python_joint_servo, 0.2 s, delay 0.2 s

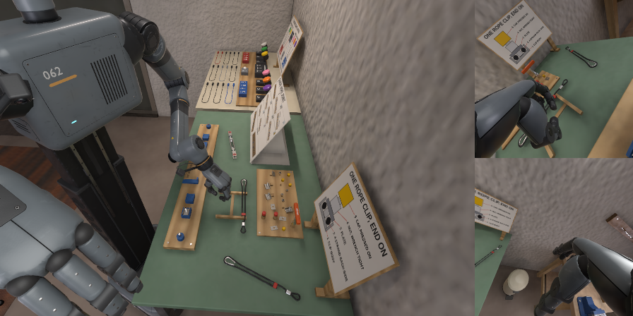R joints 26 50 7 138 54 -115 40, 478 -283 531, 0 0 -100, 100 0 0, 96, tips 17 -13 122, 29 106 123, 6 107 125, -18 107 121. L joints -14 44 -52 117 -23 -57 74, 359 160 79, 0 0 -100, -100 -6 0, 4, tips 17 -32 108, 25 -61 109, 6 -44 75, -13 -40 67. Torso joints 865. Base. Camera 671 -300 794, -34 65 -68, 88 47 2
right.servo_j([0.459, 0.876, 0.131, 2.404, 0.948, -2.008, 0.694])
right.gripper.move(0.096)
right.move_thumb(0.017, -0.013, 0.122)
right.move_index(0.029, 0.106, 0.123)
right.move_middle(0.006, 0.107, 0.125)
right.move_ring(-0.018, 0.107, 0.121)
left.servo_j([-0.249, 0.765, -0.904, 2.035, -0.399, -0.993, 1.295])
left.gripper.move(0.004)
left.move_thumb(0.017, -0.032, 0.108)
left.move_index(0.025, -0.061, 0.109)
left.move_middle(0.006, -0.044, 0.075)
left.move_ring(-0.013, -0.040, 0.067)
torso.move(0.865)
base.move(0.000, 0.000, 0.000)

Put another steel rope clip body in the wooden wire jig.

right.servo_j([0.460, 0.877, 0.129, 2.404, 0.948, -2.008, 0.695])
left.servo_j([-0.148, 0.820, -0.781, 1.937, -0.202, -0.948, 1.286])
left.gripper.move(0.005)
left.move_thumb(0.017, -0.031, 0.108)
left.move_index(0.026, -0.061, 0.109)
left.move_middle(0.006, -0.044, 0.074)
left.move_ring(-0.013, -0.040, 0.066)
